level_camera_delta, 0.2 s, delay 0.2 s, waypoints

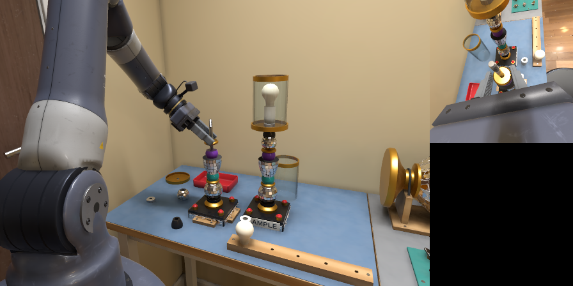R -20 213 745, 71 70 -9, -13 1 -99, 41. Base. Camera 458, -1 29 96, 100 4 0

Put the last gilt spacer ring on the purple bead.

R499518500500500500513 B500500500
